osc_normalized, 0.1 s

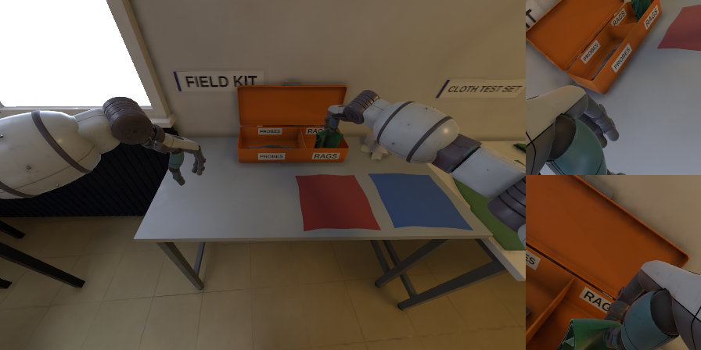R 959 -305 975, 23 0 -97, 97 0 23, 0, tips 22 51 152, 31 69 155, 6 67 152. L 650 250 994, -12 7 -99, -85 50 14, 49, tips 22 -23 153, 30 -92 155, 6 -93 155. Base. Head 0 45. Camera 196 0 1448, 71 0 -71, 0 -100 0

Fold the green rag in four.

[0.006, 0.000, -0.012, 0.000, 0.006, -0.001, 1.00, 0.000, 0.000, 0.000, 0.000, 0.000, 0.000, 0.000, 0.000, 0.000, 0.000, 0.000, 0.000, 0.000, 0.000, 0.000, 0.17, 0.000, 0.000, 0.000, 0.000, 0.000, 0.000, 0.000, 0.000, 0.000, 0.000, 0.000, 0.000, 0.000, 0.000]
